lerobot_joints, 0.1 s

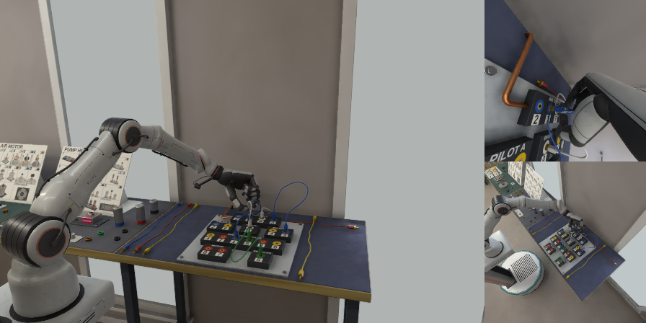R joints 13 49 71 128 -58 -122, 745 -360 919, -35 -61 -71, 87 -49 -1, 9, tips 24 45 155, 25 88 157, 9 62 101, -14 58 87, -31 56 81. Torso joints 500. Base. Camera -541 -717 1477, 92 28 -26, 29 -96 -2
{"j1.pos": 13.1, "j2.pos": 48.7, "j3.pos": 71.3, "j4.pos": 127.6, "j5.pos": -57.9, "j6.pos": -121.9, "grip.pos": 6, "thumb_x.pos": 24.3, "thumb_y.pos": 45.1, "thumb_z.pos": 154.9, "index_x.pos": 25.1, "index_y.pos": 88.3, "index_z.pos": 156.6, "middle_x.pos": 8.7, "middle_y.pos": 62.0, "middle_z.pos": 100.9, "ring_x.pos": -13.8, "ring_y.pos": 58.4, "ring_z.pos": 87.5, "little_x.pos": -30.9, "little_y.pos": 55.9, "little_z.pos": 81.0, "t1.pos": 499.9, "forward.pos": 0.0, "left.pos": 0.0, "turn_left.pos": 0.0}

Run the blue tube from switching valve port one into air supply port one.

{"j1.pos": 14.3, "j2.pos": 46.7, "j3.pos": 72.6, "j4.pos": 130.0, "j5.pos": -54.4, "j6.pos": -123.1, "grip.pos": 6, "thumb_x.pos": 24.0, "thumb_y.pos": 45.6, "thumb_z.pos": 154.9, "index_x.pos": 25.2, "index_y.pos": 87.6, "index_z.pos": 156.4, "middle_x.pos": 8.7, "middle_y.pos": 61.9, "middle_z.pos": 103.9, "ring_x.pos": -13.8, "ring_y.pos": 56.4, "ring_z.pos": 92.5, "little_x.pos": -29.9, "little_y.pos": 55.9, "little_z.pos": 84.0, "t1.pos": 499.9, "forward.pos": 0.0, "left.pos": -0.2, "turn_left.pos": 0.0}
